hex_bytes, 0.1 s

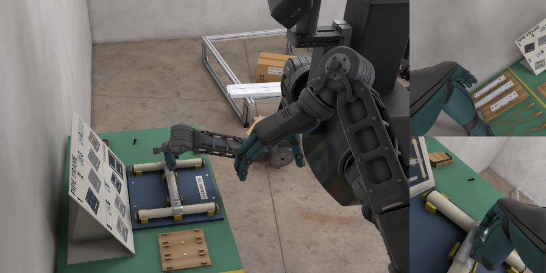R -100 1050 1297, -1 100 0, -29 0 96, 0, tips 18 36 106, 19 55 108, 6 45 63, -10 43 56. L 137 552 696, 0 100 0, 99 0 17, 96, tips 15 12 123, 21 -106 124, 4 -106 125, -13 -107 122. Base. Camera 1848, 1 58 82, 100 -2 0

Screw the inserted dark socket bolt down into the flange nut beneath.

8048067F98018016C7FF57FB7CD8137F683981A800800800800800800800800800800800800000800800800800800800800800800800800800800800800
